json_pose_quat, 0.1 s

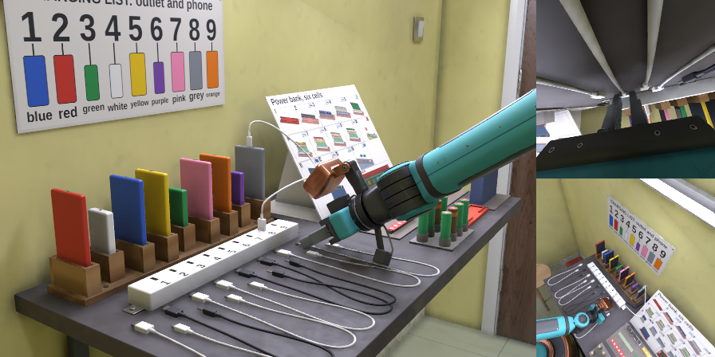R 637 -9 16, 82 18 -55, -21 98 1, 15. Base. Camera -55 753 384, 71 -67 -23, -69 -73 -1
{"arm": {"position": [0.637, -0.009, 0.016], "rotation": [0.470, -0.091, 0.876, 0.052], "gripper": 0.015}, "base": [0.000, 0.000, 0.000]}

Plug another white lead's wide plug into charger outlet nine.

{"arm": {"position": [0.638, -0.009, 0.032], "rotation": [0.461, -0.103, 0.880, 0.056], "gripper": 0.000}}
